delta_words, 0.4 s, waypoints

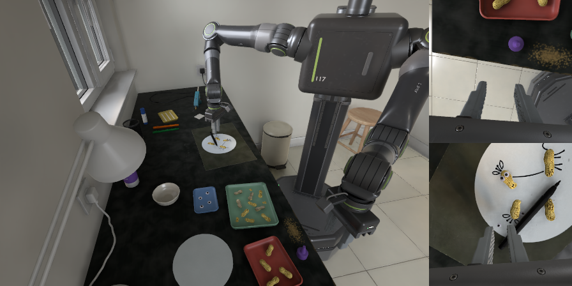R -22 597 973, 0 100 0, -55 0 -84, 18. L 282 529 328, -6 100 -4, -25 2 97, 39. Camera 632, -3 57 82, 100 5 0

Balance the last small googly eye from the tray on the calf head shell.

R left 15 up 2 away 3 cw 25 L right 0
